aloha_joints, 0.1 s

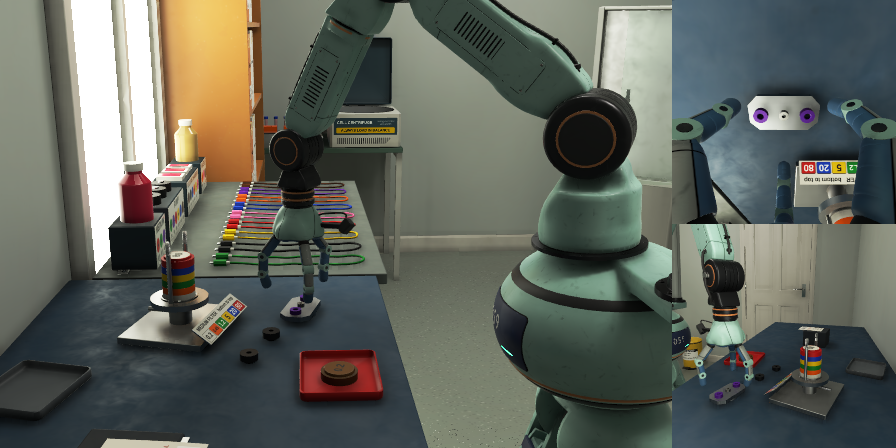R joints 28 42 107 4 27 -76, 418 -233 59, 0 0 -100, 72 69 0, 108, tips 0 -62 146, 54 31 147, -54 31 147. Torso joints 319. Base. Camera 416 1029 516, -5 -96 -26, -100 5 0
[0.497, 0.735, 1.873, 0.070, 0.475, -1.318, 0.76, 0.000, -0.062, 0.146, 0.054, 0.031, 0.147, -0.054, 0.031, 0.147, 0.319, 0.000, 0.000, 0.000]

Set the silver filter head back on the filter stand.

[0.495, 0.753, 1.870, 0.069, 0.458, -1.316, 0.76, 0.000, -0.062, 0.146, 0.054, 0.031, 0.146, -0.054, 0.031, 0.146, 0.319, 0.000, 0.000, 0.000]
